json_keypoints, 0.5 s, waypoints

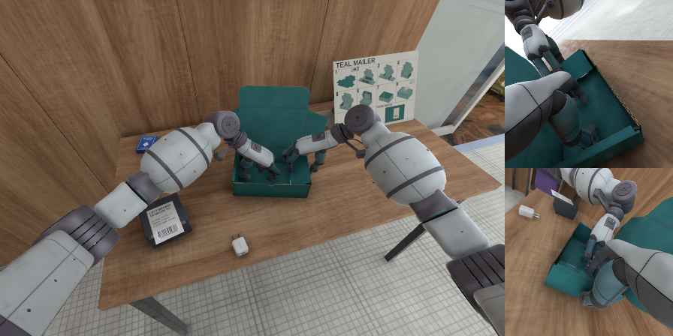R 738 -144 853, 2 15 -99, 9 98 15, 48, tips 21 24 153, 30 90 154, 6 94 154. L 723 1 812, 2 -1 -100, 2 100 0, 36, tips 22 -19 142, 23 -97 143, 8 -54 93. Base. Head 2 48. Camera 186 4 1450, 68 3 -74, 4 -100 0
{"right": {"points": [735.7, -161.4, 971.9, 735.2, -177.1, 848.3, 741.6, -110.5, 858.3], "thumb": [21.5, 24.3, 153.1], "index": [29.6, 90.1, 154.4], "middle": [5.8, 94.5, 154.3]}, "left": {"points": [720.8, 1.1, 932.0, 723.7, 28.6, 811.9, 722.8, -27.5, 812.2], "thumb": [22.4, -19.2, 141.6], "index": [22.6, -97.2, 143.3], "middle": [8.3, -54.5, 93.2]}, "base": [0.0, 0.0, 0.000], "head": [0.041, 0.831]}

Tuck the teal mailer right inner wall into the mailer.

{"right": {"points": [739.5, -155.5, 958.6, 738.1, -177.8, 837.5, 743.3, -123.1, 839.9], "thumb": [21.6, 31.5, 152.2], "index": [29.6, 83.3, 153.4], "middle": [5.9, 89.4, 153.3]}, "left": {"points": [721.8, 0.4, 913.9, 723.5, 31.9, 794.2, 722.8, -29.3, 793.7], "thumb": [24.5, -18.1, 142.8], "index": [20.6, -105.2, 145.2], "middle": [8.1, -54.7, 93.3]}}
